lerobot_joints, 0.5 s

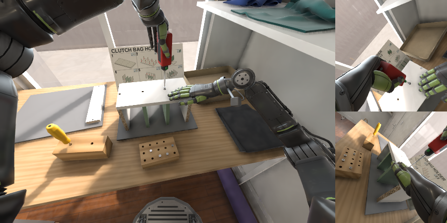R joints 52 39 -38 101 90 -74 -32, 480 -102 137, 7 22 -97, 23 94 24, 30, tips 55 104 74, 27 143 97, 4 155 101, -18 145 97, -40 123 85. L joints 116 18 -88 77 84 -79 49, 564 20 344, 2 -3 -100, -98 21 -2, 26, tips 40 -28 121, 16 -73 125, 3 -63 123, -12 -60 120, -28 -64 109. Torso joints 357. Base. Head 0 47. Camera 97 0 526, 68 0 -73, 0 -100 0
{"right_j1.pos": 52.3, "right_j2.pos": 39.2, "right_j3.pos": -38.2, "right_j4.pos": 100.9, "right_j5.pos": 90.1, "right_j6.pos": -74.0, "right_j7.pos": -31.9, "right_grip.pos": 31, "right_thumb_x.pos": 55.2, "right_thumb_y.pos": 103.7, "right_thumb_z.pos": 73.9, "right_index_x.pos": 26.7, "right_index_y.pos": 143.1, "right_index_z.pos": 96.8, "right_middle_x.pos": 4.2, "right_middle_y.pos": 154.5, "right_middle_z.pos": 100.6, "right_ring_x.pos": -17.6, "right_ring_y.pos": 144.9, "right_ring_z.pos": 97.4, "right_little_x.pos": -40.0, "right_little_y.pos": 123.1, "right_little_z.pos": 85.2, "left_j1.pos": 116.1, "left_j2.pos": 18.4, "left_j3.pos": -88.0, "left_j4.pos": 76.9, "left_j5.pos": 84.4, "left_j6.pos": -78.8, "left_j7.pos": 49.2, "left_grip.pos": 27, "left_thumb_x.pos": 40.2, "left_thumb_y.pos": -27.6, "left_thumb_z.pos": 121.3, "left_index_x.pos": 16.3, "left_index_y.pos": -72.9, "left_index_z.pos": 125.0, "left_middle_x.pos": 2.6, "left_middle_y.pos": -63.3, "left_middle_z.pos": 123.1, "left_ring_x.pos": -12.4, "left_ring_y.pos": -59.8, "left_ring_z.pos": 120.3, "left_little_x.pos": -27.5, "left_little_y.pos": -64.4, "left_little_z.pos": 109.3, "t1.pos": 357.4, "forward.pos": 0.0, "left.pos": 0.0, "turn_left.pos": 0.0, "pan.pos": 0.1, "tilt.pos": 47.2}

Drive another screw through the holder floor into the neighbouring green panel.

{"right_j1.pos": 54.2, "right_j2.pos": 38.1, "right_j3.pos": -42.0, "right_j4.pos": 99.3, "right_j5.pos": 87.2, "right_j6.pos": -78.1, "right_j7.pos": -30.4, "right_grip.pos": 16, "right_thumb_x.pos": 55.3, "right_thumb_y.pos": 103.7, "right_thumb_z.pos": 73.9, "right_index_x.pos": 25.8, "right_index_y.pos": 132.6, "right_index_z.pos": 107.0, "right_middle_x.pos": 5.9, "right_middle_y.pos": 124.8, "right_middle_z.pos": 123.8, "right_ring_x.pos": -16.7, "right_ring_y.pos": 141.6, "right_ring_z.pos": 101.5, "right_little_x.pos": -39.9, "right_little_y.pos": 123.1, "right_little_z.pos": 85.2, "left_j1.pos": 114.8, "left_j2.pos": 18.7, "left_j3.pos": -88.2, "left_j4.pos": 77.2, "left_j5.pos": 84.6, "left_j6.pos": -77.8, "left_j7.pos": 47.9, "left_grip.pos": 11, "left_thumb_x.pos": 29.8, "left_thumb_y.pos": -67.6, "left_thumb_z.pos": 103.3, "left_index_x.pos": 19.7, "left_index_y.pos": -44.4, "left_index_z.pos": 116.2, "left_middle_x.pos": 3.7, "left_middle_y.pos": -54.7, "left_middle_z.pos": 119.5, "left_ring_x.pos": -12.4, "left_ring_y.pos": -61.0, "left_ring_z.pos": 121.5, "left_little_x.pos": -27.5, "left_little_y.pos": -64.3, "left_little_z.pos": 109.3, "t1.pos": 356.6, "forward.pos": 0.0, "left.pos": 0.0, "turn_left.pos": 0.0, "pan.pos": -0.1, "tilt.pos": 47.1}
